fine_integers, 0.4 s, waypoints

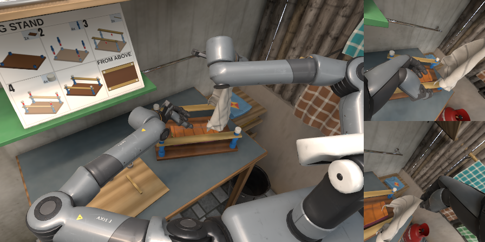R 566 -83 1241, 8 -20 -98, 56 -80 21, 0, tips 15 42 124, 24 52 125, 6 51 125, -13 48 120. L 556 68 1075, -18 -83 -53, -98 9 20, 44, tips 17 -17 124, 26 -77 125, 6 -77 125, -15 -77 121. Base. Camera -51 303 1730, 66 -23 -71, -27 -96 7
56571,-8306,124083,27983,8678,247,0,1498,4216,12369,2387,5169,12531,560,5113,12518,-1262,4756,12050,55563,6761,107463,15683,-15389,6498,4366,1710,-1673,12373,2625,-7676,12478,560,-7700,12459,-1528,-7698,12082,0,0,0

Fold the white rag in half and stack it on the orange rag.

56485,-8266,124060,27976,8701,272,0,2158,7426,10793,2184,3035,11509,560,4153,11935,-1214,4754,12050,57216,5072,108475,17117,-14779,7359,4429,1718,-1614,12373,2611,-7719,12478,560,-7734,12455,-1513,-7741,12083,-3,1,2
